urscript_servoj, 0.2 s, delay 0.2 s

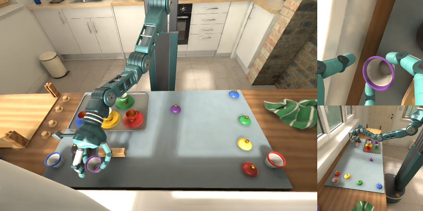R joints 22 54 48 14 -28 166, 781 -257 129, 54 -15 -83, -80 21 -56, 60, tips 0 -37 153, 34 19 153, -33 19 153. Torso joints 621. Base. Camera 947 -1 628, -66 -3 -75, -1 100 -4
servoj([0.3801, 0.9371, 0.8376, 0.2361, -0.4960, 2.8969])
rq_move(152)
set_thumb([0.000, -0.037, 0.153])
set_index([0.034, 0.019, 0.153])
set_middle([-0.033, 0.019, 0.153])
set_torso([0.621])
set_base([0.000, 0.000, 0.0000])

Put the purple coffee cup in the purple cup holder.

servoj([0.4866, 0.9226, 1.1113, 0.1959, -0.7539, 2.9617])
rq_move(179)
set_index([0.029, 0.016, 0.151])
set_middle([-0.028, 0.016, 0.151])
set_base([0.000, 0.000, -0.0004])
